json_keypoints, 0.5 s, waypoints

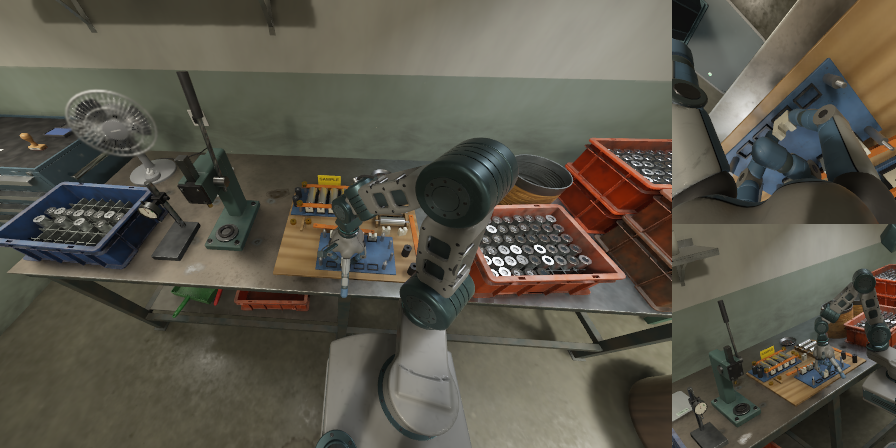R 407 166 883, 0 1 -100, 100 0 0, 84, tips 0 -126 135, 22 0 159, 0 -24 99, -22 0 159. Base. Head 4 50. Camera 16 169 1543, 64 5 -77, 8 -100 0
{"arm": {"points": [407.4, 165.3, 1002.9, 355.6, 166.0, 882.9, 459.4, 166.3, 883.0], "thumb": [0.0, -126.3, 135.4], "index": [22.0, 0.0, 159.4], "middle": [0.0, -23.6, 98.5], "ring": [-22.0, 0.0, 159.4]}, "base": [0.0, 0.0, 0.000], "head": [0.078, 0.880]}

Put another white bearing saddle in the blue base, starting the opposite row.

{"arm": {"points": [407.4, 166.0, 995.9, 355.8, 166.7, 875.8, 459.3, 167.1, 876.0], "thumb": [0.0, -126.5, 135.2], "index": [8.2, 0.0, 153.5], "middle": [0.0, -23.5, 99.2], "ring": [-8.2, 0.0, 153.5]}}
